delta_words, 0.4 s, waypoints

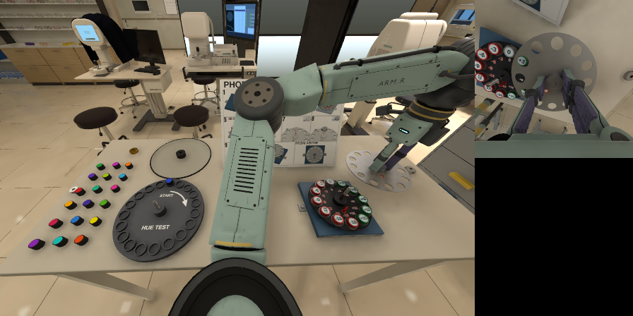R 399 313 308, 0 100 1, 90 -1 43, 29. Base. Camera 433, 0 69 72, 100 0 0

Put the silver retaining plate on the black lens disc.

R left 107 up 16 near 65 tipnear 1 ccw 9 close 10 B500500500
